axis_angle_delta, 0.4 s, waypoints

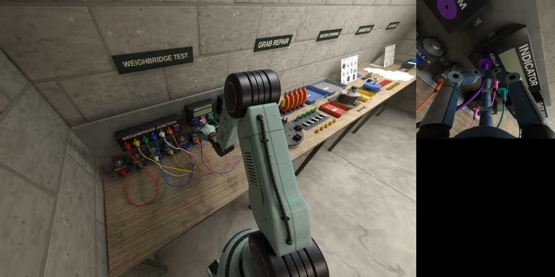R 622 -128 1058, 99 -1 -16, 7 -87 49, 2, tips 0 -9 145, 4 3 144, -9 7 146. Base. Camera 37 166 1567, 62 -38 -69, -52 -85 0

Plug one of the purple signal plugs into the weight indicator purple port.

position: 1.9 0.1 -0.1; rotation: 0.00 -0.99 0.11 4.2; gripper: 0.0; thumb: 0.0 0.5 -0.2; index: -0.2 -0.2 -0.1; middle: 0.9 -0.6 -0.4
base: 0.0 0.0 0.0
